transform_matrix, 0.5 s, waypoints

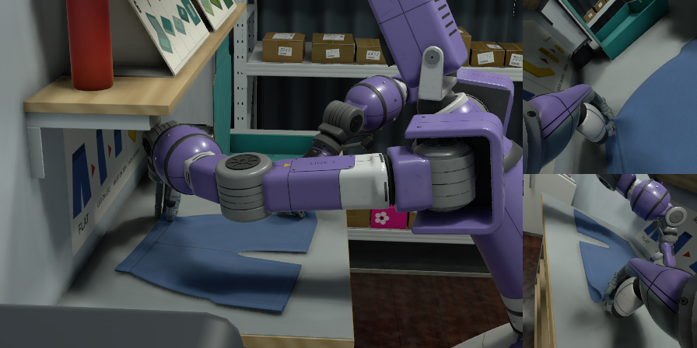R 396 -140 15, 5 9 -99, 54 84 10, 7, tips 17 42 120, 21 61 123, 4 66 124, -12 67 122. L 659 -23 13, 10 6 -99, -30 95 3, 3, tips 17 -44 118, 21 -60 122, 4 -64 123, -12 -67 122. Base. Camera 10 1414 655, 28 -90 -33, -95 -30 1
right matrix: -0.842 0.536 0.055 0.396 0.539 0.838 0.087 -0.140 0.001 0.103 -0.995 0.015; gripper: 0.007; thumb: 0.017 0.042 0.120; index: 0.021 0.061 0.123; middle: 0.004 0.066 0.124; ring: -0.012 0.067 0.122
left matrix: -0.949 -0.299 0.102 0.659 -0.294 0.954 0.060 -0.023 -0.115 0.027 -0.993 0.013; gripper: 0.003; thumb: 0.017 -0.044 0.118; index: 0.021 -0.060 0.122; middle: 0.004 -0.064 0.123; ring: -0.012 -0.067 0.122
base: 0.000 0.000 0.000

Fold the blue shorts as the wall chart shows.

right matrix: -0.842 0.536 0.055 0.396 0.539 0.838 0.088 -0.140 0.001 0.104 -0.995 0.011; gripper: 0.019; thumb: 0.015 0.031 0.124; index: 0.021 0.064 0.125; middle: 0.004 0.065 0.125; ring: -0.012 0.061 0.122
left matrix: -0.949 -0.298 0.102 0.660 -0.293 0.954 0.062 -0.022 -0.116 0.029 -0.993 0.011; gripper: 0.014; thumb: 0.015 -0.034 0.123; index: 0.021 -0.062 0.125; middle: 0.004 -0.063 0.124; ring: -0.012 -0.060 0.122
